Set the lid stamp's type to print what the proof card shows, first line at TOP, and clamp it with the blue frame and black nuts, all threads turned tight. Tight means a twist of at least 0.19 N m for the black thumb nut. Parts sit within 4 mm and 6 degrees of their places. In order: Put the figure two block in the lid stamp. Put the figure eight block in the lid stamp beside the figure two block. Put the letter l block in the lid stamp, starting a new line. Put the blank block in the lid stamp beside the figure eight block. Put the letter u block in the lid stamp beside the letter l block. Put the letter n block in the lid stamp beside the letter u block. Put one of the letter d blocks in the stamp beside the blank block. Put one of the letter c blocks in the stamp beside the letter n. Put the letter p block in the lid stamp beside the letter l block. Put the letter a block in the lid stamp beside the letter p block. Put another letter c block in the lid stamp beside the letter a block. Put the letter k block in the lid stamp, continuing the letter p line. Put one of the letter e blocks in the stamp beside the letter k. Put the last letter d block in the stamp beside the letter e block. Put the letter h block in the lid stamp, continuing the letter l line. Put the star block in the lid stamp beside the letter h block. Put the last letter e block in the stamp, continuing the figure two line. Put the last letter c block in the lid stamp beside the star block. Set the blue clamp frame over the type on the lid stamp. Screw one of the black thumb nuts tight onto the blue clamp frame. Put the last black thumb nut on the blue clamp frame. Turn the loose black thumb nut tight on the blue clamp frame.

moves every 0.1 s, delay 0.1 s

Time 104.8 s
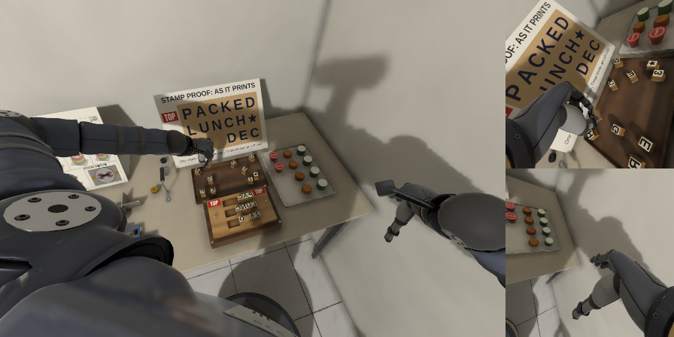C553 R584613302500600500549500587096t515488623i521606624m504606625r487607622l472604602e627588224 L459654377500600501457501410005t515468624i516440625m506457570r490459562l479460555e394565315 E529552

L511488484501529499500m500500497r500500497l500500498
L510493486501527499500
L510496486501526499500t501488497m500500497r500499497l500499498
L509497486501525499500
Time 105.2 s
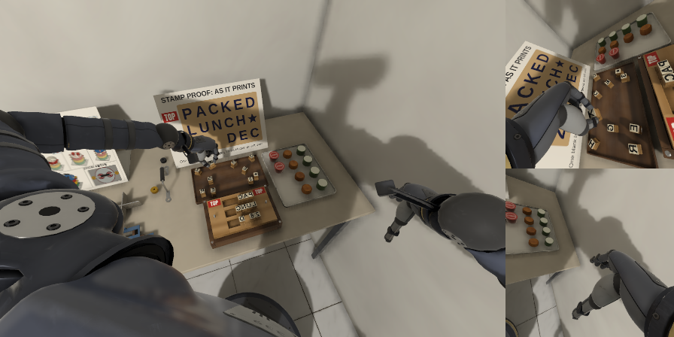C553 R584613302500600500549500587096t515488623i521606624m504606625r487607622l472604602e627588224 L463649370502600502425503434005t515469624i516441625m506456566r491459559l479460553e390560312 E529552

L510497487501525499500
L511498486500527499500m500499498r499499499l500499499
L512498484500528499500
L513499482500532498500
